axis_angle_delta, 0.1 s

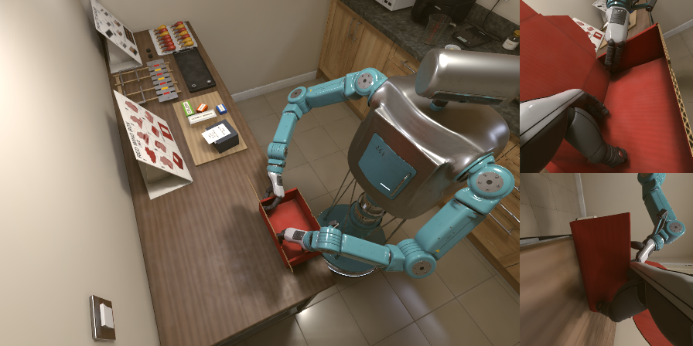R 533 -154 916, 68 7 -73, -1 100 9, 4, tips 16 39 123, 20 58 125, 4 59 125. L 521 35 909, 0 0 -100, -58 81 0, 69, tips 15 -5 124, 21 -89 125, 4 -89 126. Base. Camera 791 284 1897, -26 -49 -83, -88 48 -1

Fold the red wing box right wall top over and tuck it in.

right position: 1.9 -2.3 -0.3; rotation: 0.00 -0.88 -0.48 1.1; gripper: 0.0; thumb: 0.0 1.4 -0.6; index: 0.0 -1.1 -0.4; middle: 0.0 -0.6 -0.3
left position: 2.1 -2.2 0.0; rotation: 0.26 -0.04 -0.97 0.2; gripper: 7.0; thumb: -0.1 0.0 0.0; index: 0.0 0.0 0.1; middle: 0.0 0.0 0.0
base: 0.0 0.0 0.0
